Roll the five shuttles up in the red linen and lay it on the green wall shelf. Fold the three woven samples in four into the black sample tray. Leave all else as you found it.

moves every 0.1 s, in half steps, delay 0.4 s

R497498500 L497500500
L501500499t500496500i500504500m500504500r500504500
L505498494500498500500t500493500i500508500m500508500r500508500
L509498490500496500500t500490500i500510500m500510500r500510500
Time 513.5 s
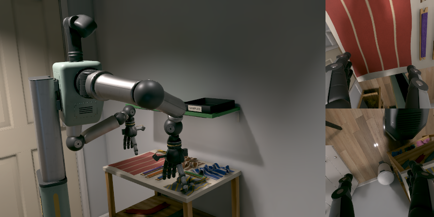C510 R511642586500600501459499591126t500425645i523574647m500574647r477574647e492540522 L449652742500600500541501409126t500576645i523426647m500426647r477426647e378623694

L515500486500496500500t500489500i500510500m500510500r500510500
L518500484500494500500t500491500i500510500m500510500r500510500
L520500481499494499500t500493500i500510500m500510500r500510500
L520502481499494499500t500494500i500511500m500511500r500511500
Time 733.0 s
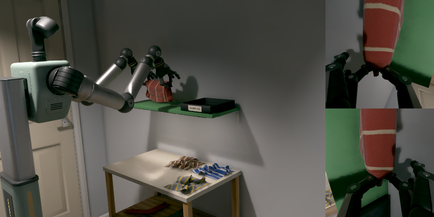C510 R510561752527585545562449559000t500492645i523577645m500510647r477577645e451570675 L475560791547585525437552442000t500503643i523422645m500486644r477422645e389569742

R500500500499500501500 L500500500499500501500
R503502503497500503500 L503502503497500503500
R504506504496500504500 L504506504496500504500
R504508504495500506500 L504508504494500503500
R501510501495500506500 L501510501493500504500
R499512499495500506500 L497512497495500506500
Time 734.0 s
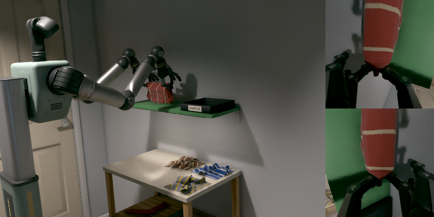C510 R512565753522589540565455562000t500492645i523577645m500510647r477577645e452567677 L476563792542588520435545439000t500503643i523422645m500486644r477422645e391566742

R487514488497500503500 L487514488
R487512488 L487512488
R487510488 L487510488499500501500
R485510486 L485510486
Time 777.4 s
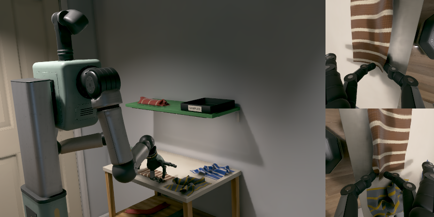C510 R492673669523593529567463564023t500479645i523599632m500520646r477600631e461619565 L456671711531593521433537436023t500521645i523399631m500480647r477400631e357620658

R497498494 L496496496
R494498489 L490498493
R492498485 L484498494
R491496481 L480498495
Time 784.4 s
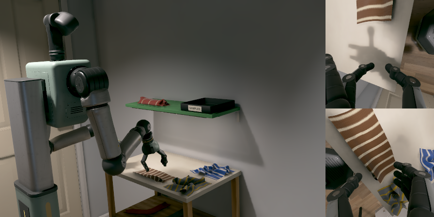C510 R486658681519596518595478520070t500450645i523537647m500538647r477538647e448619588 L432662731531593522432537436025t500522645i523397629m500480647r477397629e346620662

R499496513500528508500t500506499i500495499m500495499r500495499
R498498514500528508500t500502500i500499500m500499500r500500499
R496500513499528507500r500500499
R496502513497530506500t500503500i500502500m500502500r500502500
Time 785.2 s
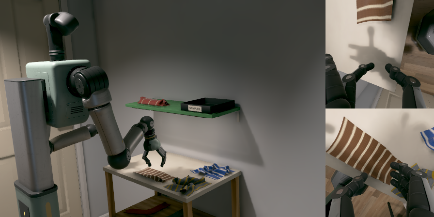C510 R486658688513599510597490477053t500462645i523533647m500533647r477533646e452617599 L431662731531593522433537436025t500522645i523397629m500480647r477397629e346620661

R492506514499528507500
R494508516499528507500
R493510513499528507500
R493510513499530507500
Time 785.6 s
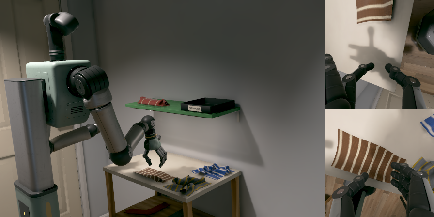C510 R485660692508599506590495457052t500464645i523534646m500534647r477534646e453615606 L431662731531593521432537436025t500522645i523397629m500480647r477397629e345620661

R493516513499528507500
R493528510499520507500
R495532506497514506500
R497528503499512504500
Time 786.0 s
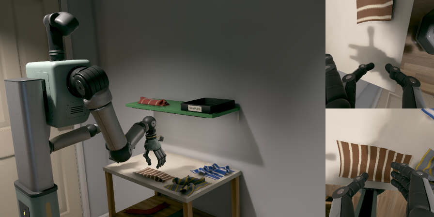C510 R484662695504600503578499438052t500464645i523534646m500534647r477534646e452613612 L431662731531593521432537436025t500522645i523397629m500480647r477397629e345620661

R499518501500508503500
R499508499
hold
hold
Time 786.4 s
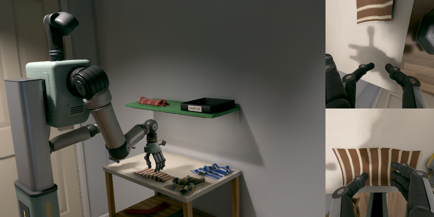C510 R482669697499600501569501428052t500464645i523534646m500534647r477534646e448612617 L431662731531593521433537436025t500522645i523397629m500480647r477397629e345620661

hold
hold
hold
Re495504493
hold
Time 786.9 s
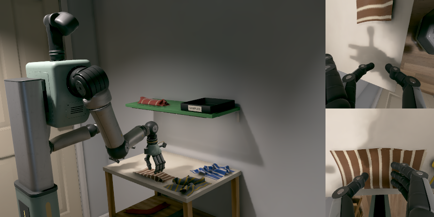C510 R482670697499600501568502427052t500464645i523534646m500534647r477534646e448612617 L431662731531593521432537436025t500522645i523397629m500480647r477397629e345620661

hold
R499500499
R499504499e496502496
R499508499e494504495
R500510497
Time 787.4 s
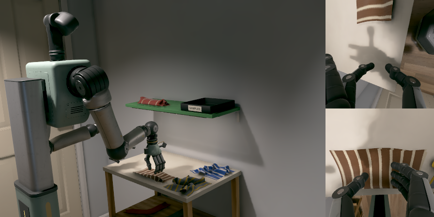C510 R482670697499600501568502427052t500464645i523534646m500534647r477534646e447613616 L431662731531593521433537436025t500522645i523397629m500480647r477397629e346619661

R500512497501502501500
R500514497
R500514497
R499512499
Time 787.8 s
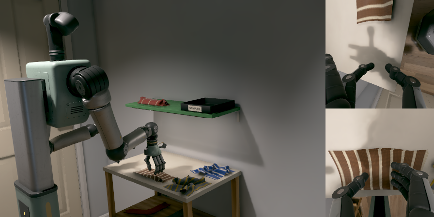C510 R482672697499600501569501427052t500464645i523534646m500534647r477534646e447613615 L431662731531593521432537436025t500522645i523397629m500480647r477397629e346620661

R499506499500502500500
R500504497
hold
hold
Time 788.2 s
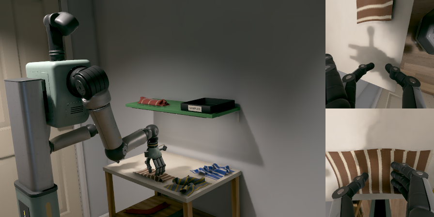C510 R482675697498600501568502427052t500464645i523534646m500534647r477534646e446613615 L431662731531593521433537436025t500522645i523397629m500480647r477397629e346620661

Rt500502500i500498500m500498500r500498500
R498504496t500505500i500495500m500495500r500496500
hold
Rt500505500i500495500r500496501
R499504499500500500500t500505500i500495500m500496500r500496501
Rt500505500i500495500m500496500
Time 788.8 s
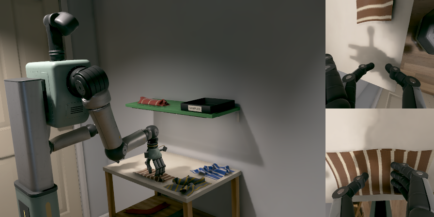C510 R482675697499600501567502426050t500465645i523533646m500533646r477533646e446613616 L431662731531593521433537436025t500522645i523397629m500480647r477397629e346620661

Rt500505500i500495500m500496500r500495500
Rt500505500i500495500m500496500
Rt500505500i500495500m500496500r500495500
Rt500505500i500495500m500496500
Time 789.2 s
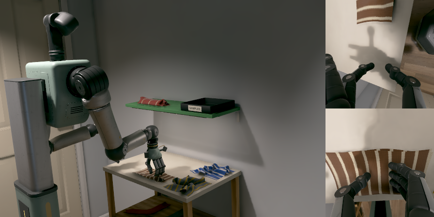C510 R482675697499600501567501426040t500471645i523527646m500528646r477530646e446613616 L431662731531593521433537436025t500522645i523397629m500480647r477397629e346620661

Rt500505500i500495500m500496500r500496500
Rt500505500i500495500m500496500r500496500
R497502497501500501500t500505500i500495500m500496500
Rt500505500i500495500m500496501r500496501
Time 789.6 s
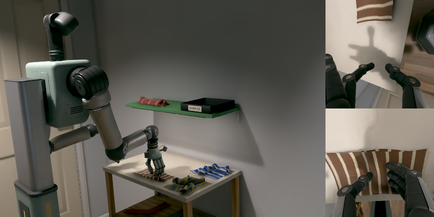C510 R482675697499600501567501426030t500476645i523521646m500524646r477526646e446613616 L431662731531593521433537436025t500522645i523397629m500480647r477397629e346620661

Rt500505500i500495500m500496501
R498504496501500501500t500505500i500495500m500496500r500496500
Rt500505500i500495500m500495500r500495500
R499504499t500505500i500495500m500495500
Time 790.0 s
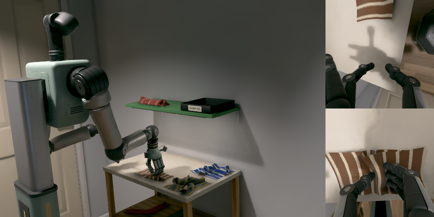C510 R482675697498600501567502426021t500481645i523516646m500519646r477522646e446613616 L431662731531593521433537436025t500522645i523397629m500480647r477397629e346620661

R499504499503500500500t500505500i500495500m500495500r500496500
Rt500505500i500495500m500495500r500496500
Rt500505500i500495500m500495500r500496501
Rt500506500i500495500m500495500r500496501
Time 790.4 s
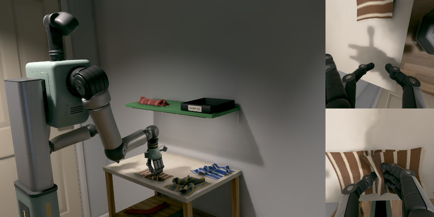C510 R482675697498600502567503426011t500486645i523510647m500515646r477517646e445613616 L431662731531593521433537436025t500522645i523397629m500480647r477397629e346620661

Rt500506500i500495500m500494500r500496501
Rt500502499i500495500m500499500r500495500
Rr500494500
Rr500494499
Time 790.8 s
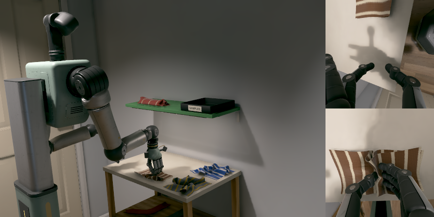C510 R482675697498600503567503426005t500489646i523505647m500512647r477513647e445613615 L431662731531593521433537436025t500522645i523397629m500480647r477397629e346620661

Rr500494500
Rm500501500r500494500
Rt500504499i500498499m500499500r500499500
Rt500512495i500494497m500494498r500496498
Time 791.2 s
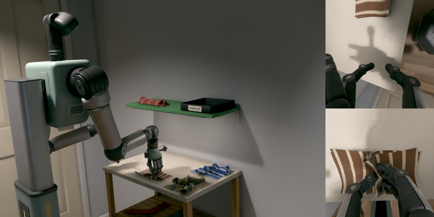C510 R482675697498600503567503426004t500489646i523502647m500511647r477508647e445613615 L431662731531593521433537436025t500522645i523397629m500480647r477397629e346620661

Rt500519490i500490495m500490496r500492496
R498504496500500500500t500523488i500489494m500488495r500490495
hold
Rt500520489
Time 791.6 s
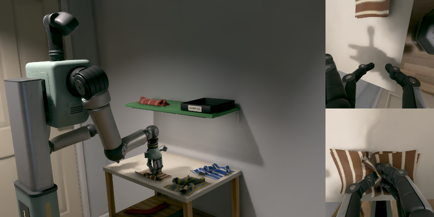C510 R482675697498600503567503426003t500490646i523500647m500510647r477506647e445613616 L431662731531593522433537436025t500522645i523397629m500480647r477397629e346620661

hold
R501498496
R501490496
R500478497
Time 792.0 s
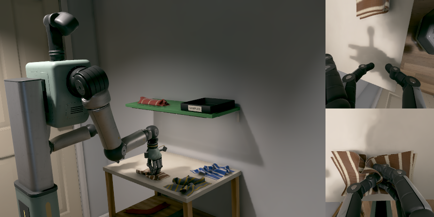C510 R482675697498600503567504426000t500493644i523494644m500511646r477500644e445613615 L431662731531593521433537436025t500522645i523397629m500480647r477397629e346620661

R500468497i500496498
R500462497
R500460497
R501458499
R503458497
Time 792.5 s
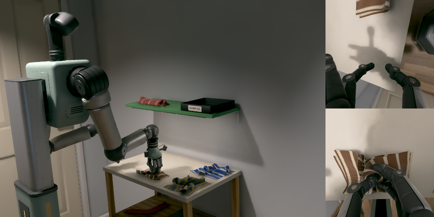C510 R482672697498600503567503426000t500494644i523493643m500512647r477499643e446614615 L431662731531593521432537436025t500522645i523397629m500480647r477397629e346620661

R504458496
R504458496
R503458497501496499500
R501460496501490496500
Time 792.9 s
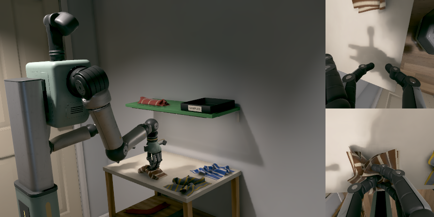C510 R482664697498600503567504426000t500495644i523491642m500513647r477498643e448613614 L431662731531593521433537436025t500522645i523397629m500480647r477397629e346620661

R504460493501488493500
R507460493501486493500
R510460493504484493500
R510460493504484493500
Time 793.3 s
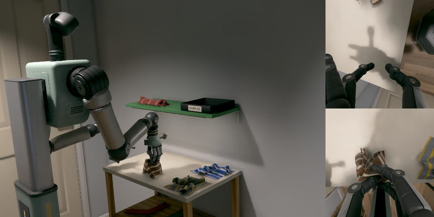C510 R483655696499600503569503428000t500495644i523491642m500513647r477498643e450613614 L431662731531593521433537436025t500522645i523397629m500480647r477397629e346620661

R511462488503486491500
R512462490503486491500
R512464490503486494500
R511468491503488494500
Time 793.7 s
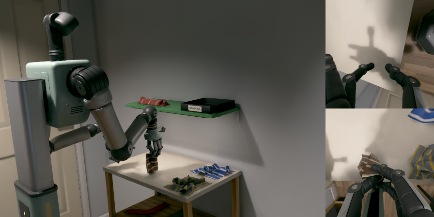C510 R485646695504600506577501436000t500495644i523491642m500513647r477498643e453613612 L431662731531593521432537436025t500522645i523397629m500480647r477397629e346620661

R508476491501492496500
R505484494500494497500
R503490497
hold
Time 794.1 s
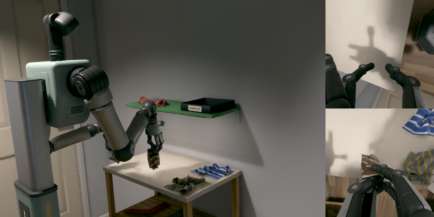C510 R488638693508599509583498444000t500495644i523491642m500513647r477498643e455613610 L431662731531593521432537436025t500522645i523397629m500480647r477397629e346620661

hold
hold
hold
hold
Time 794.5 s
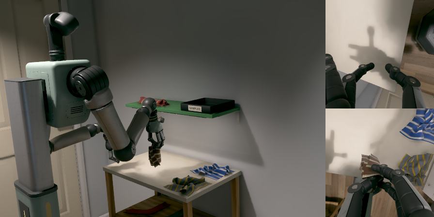C510 R490635693510599509585496447000t500495644i523491642m500513647r477498643e456613610 L431662731531593521433537436025t500522645i523397629m500480647r477397629e346620661

Ri500505501r500508502
hold
Ri500505500r500508502
Ri500506501r500508502
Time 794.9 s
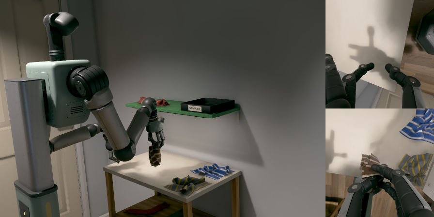C510 R490635693510599509585496447000t500495644i523491642m500513647r477498643e456613610 L431662731531593521433537436025t500522645i523397629m500480647r477397629e346620661

Ri500507501r500508501
Ri500508502r500507501
Ri500509503
Ri500509503
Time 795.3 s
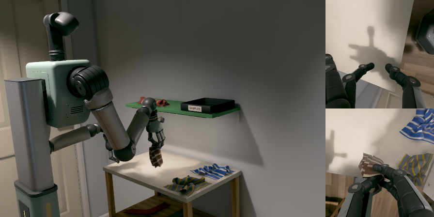C510 R490635693510599509585496447000t500497643i523494642m500514647r477506645e456613610 L431662731531593521432537436025t500522645i523397629m500480647r477397629e346620661

Ri500509503
Ri500509502
Ri500507501
Ri500505501
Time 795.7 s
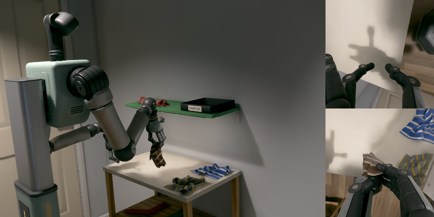C510 R490635693510599509585496447000t500497643i523503644m500514647r477514646e456613610 L431662731531593521432537436025t500522645i523397629m500480647r477397629e346620661

hold
hold
hold
hold
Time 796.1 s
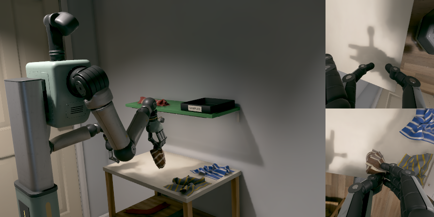C510 R490635693510599509585496447000t500498643i523513646m500515648r477514646e456613610 L431662731531593521432537436025t500522645i523397629m500480647r477397629e346620661

hold
hold
hold
hold
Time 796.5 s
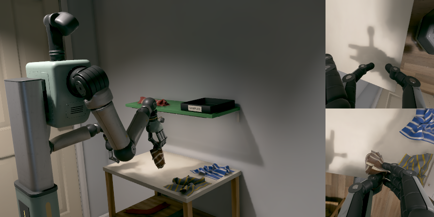C510 R490635693510599509585496447000t500498642i523514647m500515648r477514646e456613610 L431662731531593521432537436025t500522645i523397629m500480647r477397629e346620661

hold
hold
hold
hold
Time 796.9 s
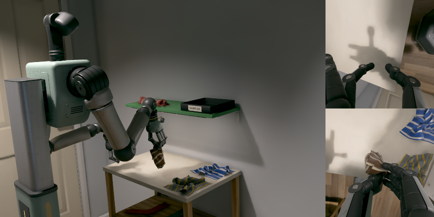C510 R490635693510599509585496447000t500498642i523514647m500515648r477514646e456613610 L431662731531593521432537436025t500522645i523397629m500480647r477397629e346620661

hold
hold
hold
hold
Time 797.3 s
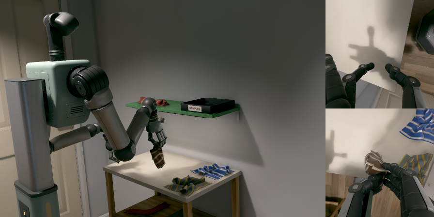C510 R490635693510599509585496447000t500498642i523514647m500515648r477514646e456613610 L431662731531593521432537436025t500522645i523397629m500480647r477397629e346620661

hold
hold
hold
hold
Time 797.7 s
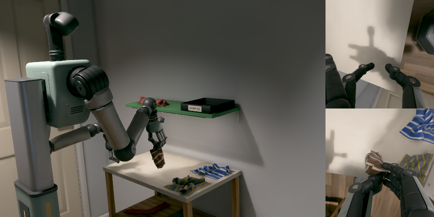C510 R490635693510599509585496447000t500498642i523514647m500515648r477514646e456613610 L431662731531593521432537436025t500522645i523397629m500480647r477397629e346620661

hold
Ri500506500r500507500
hold
Ri500507500r500507500
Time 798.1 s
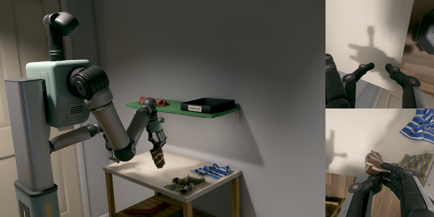C510 R490635693510599509585496447000t500498642i523514647m500515648r477514646e456613610 L431662731531593521432537436025t500522645i523397629m500480647r477397629e346620661

Ri500507500r500508500
Ri500508500r500508500
Ri500508500r500509500
Ri500508500r500508500
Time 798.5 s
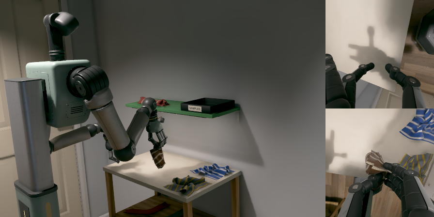C510 R490635693510599509585496447000t500498642i523519647m500515648r477519646e456613610 L431662731531593521432537436025t500522645i523397629m500480647r477397629e346620661

Ri500506500
hold
hold
hold
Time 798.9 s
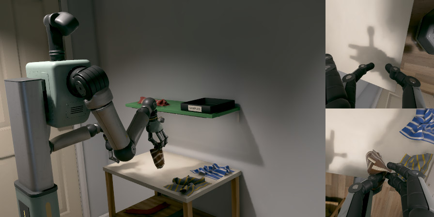C510 R490635693510599509585496447000t500498642i523528647m500515648r477529646e456613610 L431662731531593521432537436025t500522645i523397629m500480647r477397629e346620661

hold
hold
hold
hold
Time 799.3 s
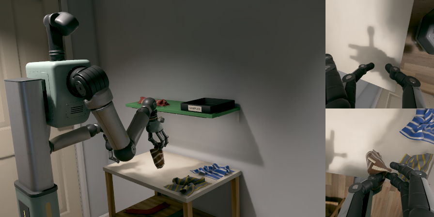C510 R490635693510599509585496447000t500499642i523532647m500515648r477533646e456613610 L431662731531593521432537436025t500522645i523397629m500480647r477397629e346620661

R498500496501494499500
R497500494500486497500
R494502495498480496500
R493502493498476496500
R491504492498472496500
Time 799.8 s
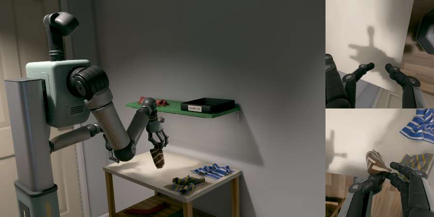C510 R490635693510599509585496448000t500499642i523532647m500515648r477533646e456613610 L431662731531593521432537436025t500522645i523397629m500480647r477397629e346620661

R491506492497470494500
R491506492497470494500
R493508490498468493500
R491508492498468493500
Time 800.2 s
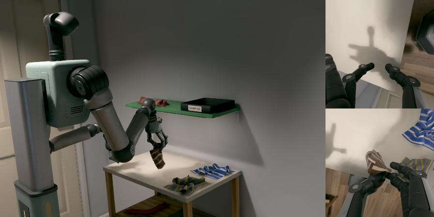C510 R489636692511599510592493462000t500499642i523532647m500515648r477533646e454614608 L431662731531593521432537436025t500522645i523397629m500480647r477397629e346620661

R491508492497468494500
R493510493497468494500
R493510493500468494500
R494508492500470494500
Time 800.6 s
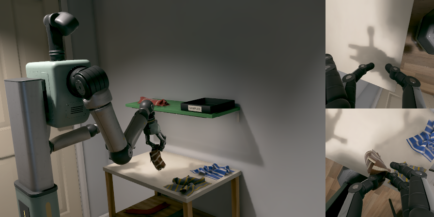C510 R487638690513598512598488486000t500499642i523532647m500515648r477533646e452615605 L431662731531593521432537436025t500522645i523397629m500480647r477397629e346620661

R494510492497470494500
R494512495495468493500
R494514495495468493500
R494514495495468493500
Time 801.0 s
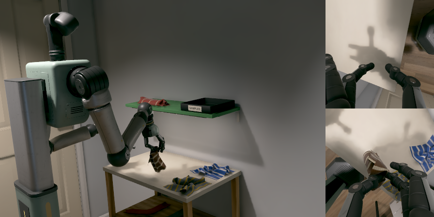C510 R485640689514598514598484510000t500499642i523532647m500515648r477533646e449617602 L431662731531593521432537436025t500522645i523397629m500480647r477397629e346620661

R494514495497470494500
R494516492497470494500
R494516495498470493500
R496514496498472493500
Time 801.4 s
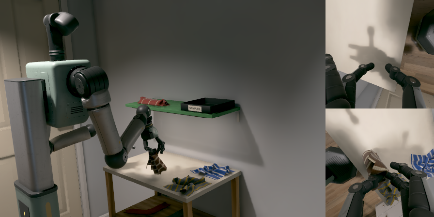C510 R485643688516598514592480534000t500500641i523532647m500516648r477533646e447618600 L431662731531593521433537436025t500522645i523397629m500480647r477397629e346620661

R497512494497478494500
R498510496497484497500
R497508497499488499500
R500508500
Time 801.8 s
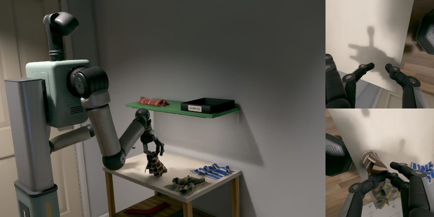C510 R483647687517597516581477554000t500500641i523532647m500516648r477533646e445618597 L431662731531593521432537436025t500522645i523397629m500480647r477397629e346620661

R506510503499498499500
R512514508499496499500
R513518512
R515520514500498500500
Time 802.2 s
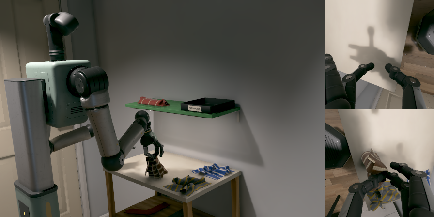C510 R483650687517597517573476564000t500500641i523532647m500516648r477533646e445619597 L431662731531593521432537436025t500522645i523397629m500480647r477397629e346620661

R516520515501498499500
R518520516500498500500
R518522516
R521520519
